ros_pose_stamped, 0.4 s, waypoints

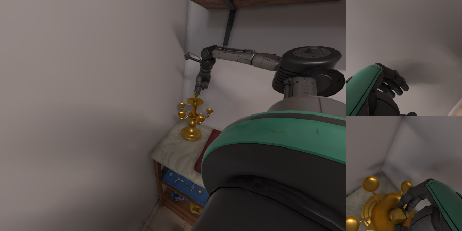R 408 -617 323, -10 33 -94, 48 -81 -34, 24, tips 14 27 124, 24 67 126, 6 65 125, -10 43 56, -22 42 51. L 267 229 -13, -3 4 -100, -100 5 3, 39, tips 15 -20 124, 21 -74 125, 4 -74 126, -12 -75 122, -28 -76 109. Base. Head -46 34. Camera 70 -65 604, 57 -59 -57, -72 -70 1
right_pose: {position: {x: 0.4080, y: -0.6170, z: 0.3233}, orientation: {x: -0.951, y: -0.255, z: 0.003, w: 0.176}}
right_gripper: {position: 0.0239}
right_thumb: {thumb_x: 0.0139, thumb_y: 0.0269, thumb_z: 0.1240}
right_index: {index_x: 0.0242, index_y: 0.0666, index_z: 0.1261}
right_middle: {middle_x: 0.0056, middle_y: 0.0650, middle_z: 0.1254}
right_ring: {ring_x: -0.0104, ring_y: 0.0426, ring_z: 0.0556}
right_little: {little_x: -0.0220, little_y: 0.0419, little_z: 0.0510}
left_pose: {position: {x: 0.2673, y: 0.2294, z: -0.0129}, orientation: {x: -0.690, y: 0.723, z: 0.027, w: 0.004}}
left_gripper: {position: 0.0390}
left_thumb: {thumb_x: 0.0148, thumb_y: -0.0196, thumb_z: 0.1243}
left_index: {index_x: 0.0210, index_y: -0.0736, index_z: 0.1254}
left_middle: {middle_x: 0.0041, middle_y: -0.0736, middle_z: 0.1255}
left_ring: {ring_x: -0.0124, ring_y: -0.0746, ring_z: 0.1217}
left_little: {little_x: -0.0276, little_y: -0.0765, little_z: 0.1092}
base: {forward: 0.0000, left: 0.0000, turn_left: 0.000}
head: {pan: -0.798, tilt: 0.595}

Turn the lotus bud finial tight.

right_pose: {position: {x: 0.4061, y: -0.6137, z: 0.3239}, orientation: {x: -0.971, y: 0.161, z: -0.069, w: 0.165}}
right_gripper: {position: 0.0091}
right_thumb: {thumb_x: 0.0189, thumb_y: 0.0434, thumb_z: 0.1197}
right_index: {index_x: 0.0226, index_y: 0.0561, index_z: 0.1235}
right_middle: {middle_x: 0.0063, middle_y: 0.0581, middle_z: 0.1225}
right_ring: {ring_x: -0.0107, ring_y: 0.0429, ring_z: 0.0552}
right_little: {little_x: -0.0214, little_y: 0.0411, little_z: 0.0513}
left_pose: {position: {x: 0.2677, y: 0.2302, z: -0.0132}, orientation: {x: -0.690, y: 0.723, z: 0.027, w: 0.003}}
left_thumb: {thumb_x: 0.0148, thumb_y: -0.0193, thumb_z: 0.1245}
left_index: {index_x: 0.0209, index_y: -0.0738, index_z: 0.1255}
left_middle: {middle_x: 0.0041, middle_y: -0.0737, middle_z: 0.1252}
left_ring: {ring_x: -0.0125, ring_y: -0.0750, ring_z: 0.1217}
left_little: {little_x: -0.0275, little_y: -0.0766, little_z: 0.1091}
